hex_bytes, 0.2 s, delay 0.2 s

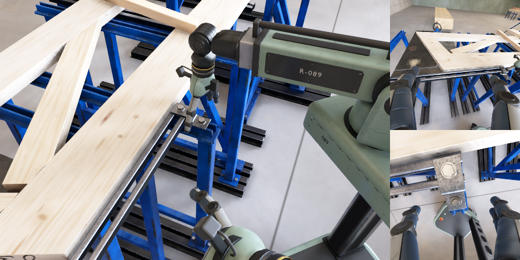R 26 704 724, -1 100 -1, 51 1 86, 126, tips 0 -75 145, 12 74 147, -12 75 146. L -33 437 210, -70 48 53, 58 -5 81, 126, tips 0 75 145, 12 -74 147, -12 -74 147. Camera 782, 1 73 68, 100 -1 0

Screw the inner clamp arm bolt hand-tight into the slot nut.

9197D76C0821922810000800800800800800800800800800800800800800800800000800800800800800800800800800
